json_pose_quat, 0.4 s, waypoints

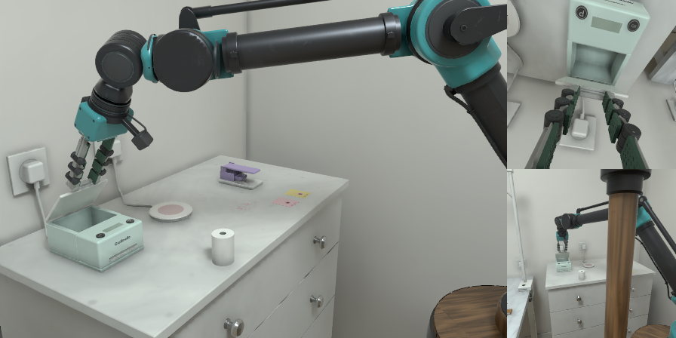R 508 792 152, 35 35 -87, -71 71 0, 36. Camera -349 679 439, 92 -23 -32, -24 -97 1
{"arm": {"position": [0.508, 0.792, 0.152], "rotation": [0.236, -0.371, 0.893, 0.099], "gripper": 0.036}}

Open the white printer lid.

{"arm": {"position": [0.505, 0.788, 0.150], "rotation": [0.240, -0.370, 0.892, 0.100], "gripper": 0.047}}
